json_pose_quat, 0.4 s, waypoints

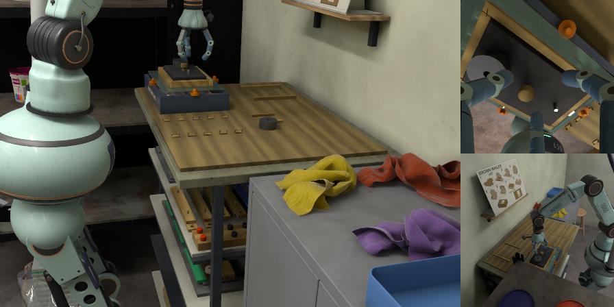R 402 312 161, -1 0 -100, 11 -99 0, 64, tips 0 -40 147, 35 20 147, -35 20 146. Base. Camera -3 -1356 495, 29 88 -37, 95 -30 3
{"arm": {"position": [0.402, 0.312, 0.161], "rotation": [0.002, 0.999, 0.054, -0.005], "gripper": 0.064, "thumb": [0.000, -0.040, 0.147], "index": [0.035, 0.020, 0.147], "middle": [-0.035, 0.020, 0.146]}, "base": [0.000, 0.000, 0.000]}

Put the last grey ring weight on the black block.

{"arm": {"position": [0.461, 0.175, 0.129], "rotation": [0.001, 0.983, 0.185, -0.001]}}
